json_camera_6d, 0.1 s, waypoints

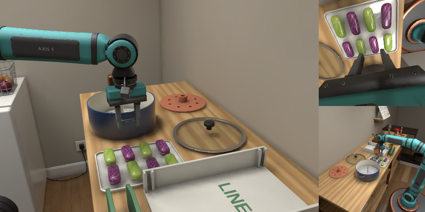R -95 53 848, 2 91 40, -94 15 -30, 44. Camera 1381, -2 -92 -39
{"arm": {"position": [-0.095, 0.053, 0.848], "rotation": [0.333, 0.373, -0.866, -0.943, 0.155, -0.296], "gripper": 0.044}}

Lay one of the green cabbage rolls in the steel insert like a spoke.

{"arm": {"position": [-0.090, 0.086, 0.819], "rotation": [0.284, 0.366, -0.886, -0.959, 0.131, -0.253], "gripper": 0.044}}
